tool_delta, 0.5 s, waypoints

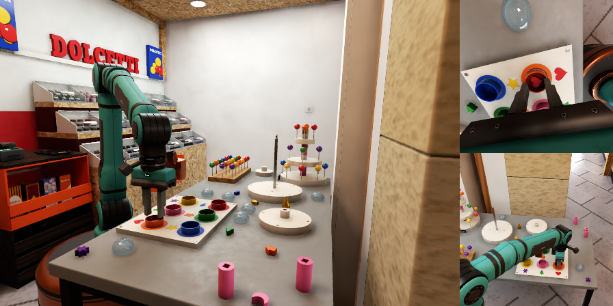R -202 270 694, 0 100 0, -94 0 35, 32. Camera 1101, 0 15 99, 100 -1 0

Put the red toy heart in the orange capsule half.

R497501506500500500475
